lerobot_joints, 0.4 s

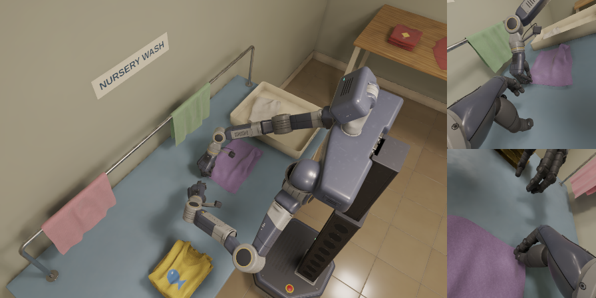R joints -14 57 -53 26 72 -55 -61, 549 115 819, 0 -9 -100, 10 99 -9, 0, tips 15 42 125, 24 47 125, 7 52 126, -10 40 60, -20 39 55. L joints 79 60 -101 79 -64 52 112, 467 267 893, 3 -31 -95, -63 74 -26, 62, tips 15 -8 124, 24 -85 125, 6 -86 125, -10 -40 66, -21 -39 59. Torso joints 655. Base. Camera -9 848 2218, 33 -51 -79, -82 -57 3
{"right_j1.pos": -14.5, "right_j2.pos": 57.1, "right_j3.pos": -52.9, "right_j4.pos": 26.2, "right_j5.pos": 72.1, "right_j6.pos": -55.4, "right_j7.pos": -60.6, "right_grip.pos": 0, "right_thumb_x.pos": 14.9, "right_thumb_y.pos": 41.9, "right_thumb_z.pos": 124.9, "right_index_x.pos": 23.7, "right_index_y.pos": 47.3, "right_index_z.pos": 124.8, "right_middle_x.pos": 6.9, "right_middle_y.pos": 52.1, "right_middle_z.pos": 126.3, "right_ring_x.pos": -9.6, "right_ring_y.pos": 40.4, "right_ring_z.pos": 60.3, "right_little_x.pos": -20.5, "right_little_y.pos": 39.1, "right_little_z.pos": 54.8, "left_j1.pos": 79.2, "left_j2.pos": 59.8, "left_j3.pos": -100.8, "left_j4.pos": 78.5, "left_j5.pos": -64.1, "left_j6.pos": 52.2, "left_j7.pos": 112.3, "left_grip.pos": 64, "left_thumb_x.pos": 14.7, "left_thumb_y.pos": -8.5, "left_thumb_z.pos": 124.4, "left_index_x.pos": 23.8, "left_index_y.pos": -85.0, "left_index_z.pos": 125.5, "left_middle_x.pos": 6.4, "left_middle_y.pos": -85.6, "left_middle_z.pos": 124.9, "left_ring_x.pos": -9.9, "left_ring_y.pos": -40.1, "left_ring_z.pos": 66.0, "left_little_x.pos": -21.4, "left_little_y.pos": -39.3, "left_little_z.pos": 59.2, "t1.pos": 655.0, "forward.pos": 0.0, "left.pos": 0.0, "turn_left.pos": 0.0}

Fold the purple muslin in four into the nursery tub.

{"right_j1.pos": -14.6, "right_j2.pos": 57.3, "right_j3.pos": -52.9, "right_j4.pos": 26.0, "right_j5.pos": 72.2, "right_j6.pos": -55.5, "right_j7.pos": -60.6, "right_grip.pos": 0, "right_thumb_x.pos": 16.9, "right_thumb_y.pos": 58.6, "right_thumb_z.pos": 118.7, "right_index_x.pos": 21.8, "right_index_y.pos": 42.2, "right_index_z.pos": 122.8, "right_middle_x.pos": 5.7, "right_middle_y.pos": 43.0, "right_middle_z.pos": 121.8, "right_ring_x.pos": -9.5, "right_ring_y.pos": 41.4, "right_ring_z.pos": 56.7, "right_little_x.pos": -20.9, "right_little_y.pos": 40.1, "right_little_z.pos": 51.6, "left_j1.pos": 79.2, "left_j2.pos": 59.8, "left_j3.pos": -100.8, "left_j4.pos": 78.5, "left_j5.pos": -64.1, "left_j6.pos": 52.2, "left_j7.pos": 112.3, "left_grip.pos": 65, "left_thumb_x.pos": 14.8, "left_thumb_y.pos": -8.2, "left_thumb_z.pos": 124.4, "left_index_x.pos": 23.7, "left_index_y.pos": -85.2, "left_index_z.pos": 125.5, "left_middle_x.pos": 6.3, "left_middle_y.pos": -85.8, "left_middle_z.pos": 124.9, "left_ring_x.pos": -9.9, "left_ring_y.pos": -40.2, "left_ring_z.pos": 65.9, "left_little_x.pos": -20.9, "left_little_y.pos": -39.5, "left_little_z.pos": 59.1, "t1.pos": 655.0, "forward.pos": 0.0, "left.pos": -0.2, "turn_left.pos": 0.0}
